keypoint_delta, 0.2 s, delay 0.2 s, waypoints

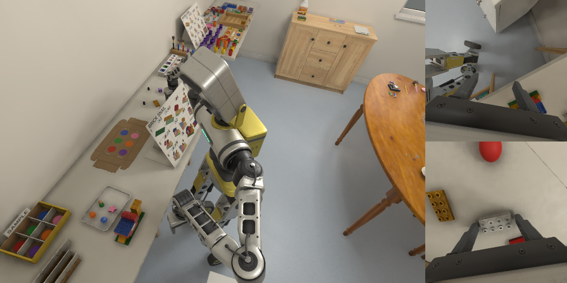R -167 1090 1339, 0 100 0, 82 0 57, 79. L -23 946 395, 0 100 0, -88 0 -47, 74. Base. Camera 1892, 7 74 67, 100 -10 0

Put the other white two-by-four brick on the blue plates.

R500502500533500523467500477 L499500499502500501500499503 B500500500
